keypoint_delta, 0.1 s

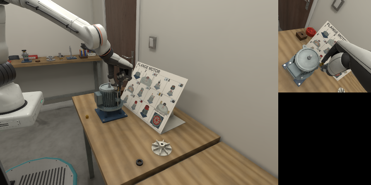R -101 316 778, 0 100 1, 66 -1 75, 0, tips 17 51 177, 25 80 178, 9 63 99, -14 58 88, -31 58 79. Base. Camera 512, 1 41 91, 100 -3 0

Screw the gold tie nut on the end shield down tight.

R499500501496500497502500503t507503499i499496499m500500500r500500500l501500500 B500500500
